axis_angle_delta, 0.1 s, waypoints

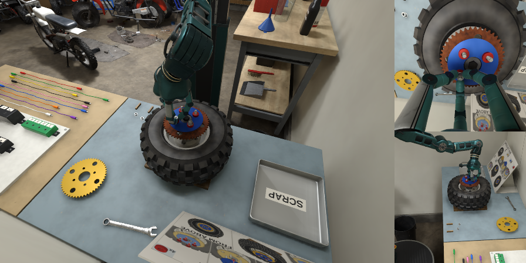R 597 30 219, 0 0 -100, 48 88 0, 12, tips 0 -13 153, 12 7 153, -13 7 153. Base. Camera 964 174 615, -63 -13 -77, -22 98 1

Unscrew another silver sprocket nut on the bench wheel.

position: 0.0 0.0 -0.1; rotation: 0.00 0.00 1.00 5.0; gripper: 0.0; thumb: 0.0 1.1 -0.6; index: -1.5 -0.9 -0.9; middle: 1.5 -0.9 -0.9
base: 0.0 0.0 0.0
